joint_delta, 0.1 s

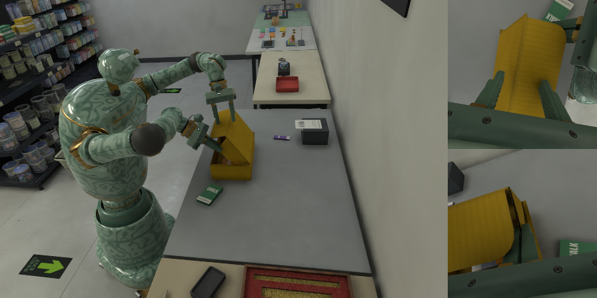R joints 131 25 -108 131 -162 108 82, 539 -86 147, 79 -5 -61, -9 -100 -4, 2. L joints 124 23 -84 91 -105 96 -54, 559 11 216, 16 -34 -93, -98 6 -19, 54. Torso joints 175. Base. Camera 725 -1025 805, -14 81 -57, 99 11 -9

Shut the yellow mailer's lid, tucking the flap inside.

R498503504496508496495514 L497501499501499498501501 B500500500
